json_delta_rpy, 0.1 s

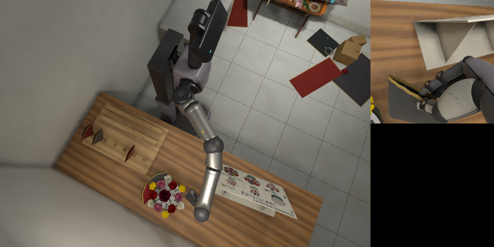R 348 -561 242, -48 -15 -87, 67 57 -47, 4, tips 12 27 104, 18 43 106, 2 44 105, -11 43 102. Base. Camera 231 -488 1427, -9 21 -97, 90 44 1

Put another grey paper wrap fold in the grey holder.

{"arm": {"position": {"x": -4.4, "y": -0.1, "z": 0.9}, "grip": 0.00}}
